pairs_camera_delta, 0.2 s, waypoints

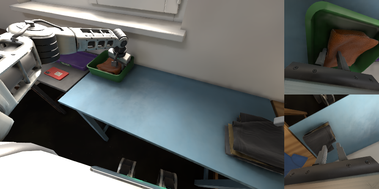R 356 76 259, -4 45 89, -82 -53 23, 30. L -138 -171 672, -18 37 91, -88 -47 2, 33. Base. Head 14 52. Camera 1233, 0 -62 -78

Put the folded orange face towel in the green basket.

R: position x=+0 y=+0 z=+0 | L: position x=+4 y=-4 z=-6 rotation rx=-1.6 ry=+2.5 rz=-2.1 grip=-9 | base forward=+0 left=+0 turn_left=+0.0
